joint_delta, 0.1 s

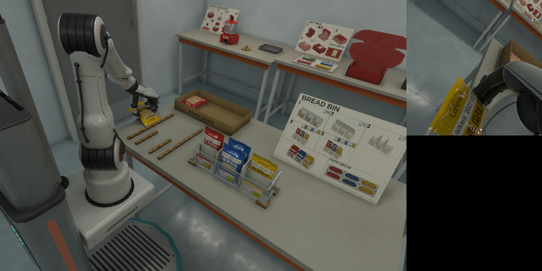R joints -42 -1 132 -61 35 76, 466 269 27, -1 0 -100, 100 -1 -1, 58, tips 21 26 177, 34 104 178, 9 106 179, -14 57 92, -30 55 83. Torso joints 387. Base. Camera -267 -619 723, 67 46 -59, 61 -79 7

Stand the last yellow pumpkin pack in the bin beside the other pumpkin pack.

R500500500500500499528t500484500i500519500m500517500r500500501l500500500 B500500500
